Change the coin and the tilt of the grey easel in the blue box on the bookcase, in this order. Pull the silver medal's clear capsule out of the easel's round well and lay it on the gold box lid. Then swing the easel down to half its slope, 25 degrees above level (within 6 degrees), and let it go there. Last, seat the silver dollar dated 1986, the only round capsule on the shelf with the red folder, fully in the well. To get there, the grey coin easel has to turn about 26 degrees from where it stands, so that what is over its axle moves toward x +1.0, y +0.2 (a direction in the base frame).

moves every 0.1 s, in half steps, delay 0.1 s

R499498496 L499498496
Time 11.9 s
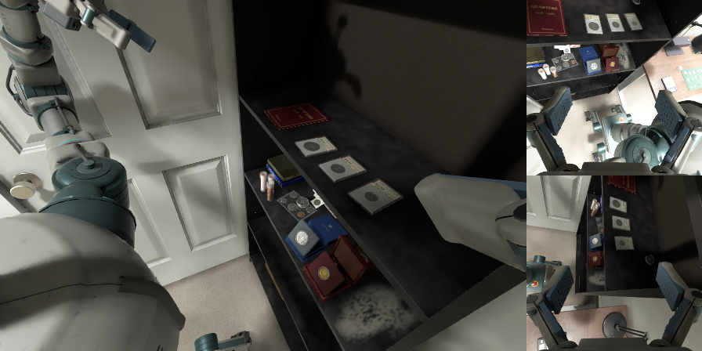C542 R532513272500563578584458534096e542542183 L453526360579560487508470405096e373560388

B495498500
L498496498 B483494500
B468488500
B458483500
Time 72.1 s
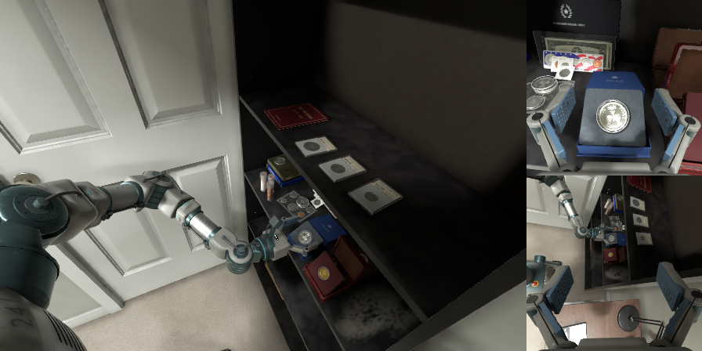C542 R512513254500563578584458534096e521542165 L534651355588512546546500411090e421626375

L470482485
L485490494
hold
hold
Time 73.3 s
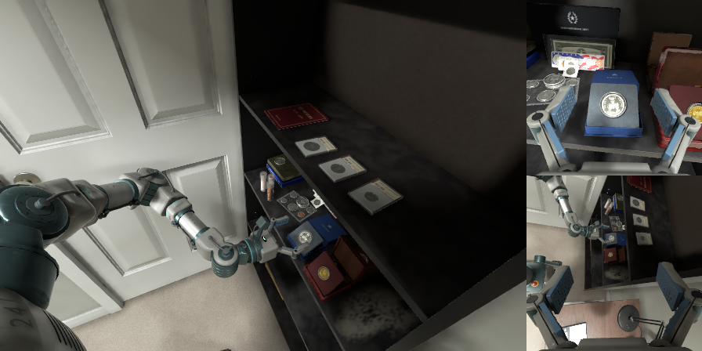C542 R512514254500563578584458534096e521542165 L528647352588512546546500411090e418625376

done
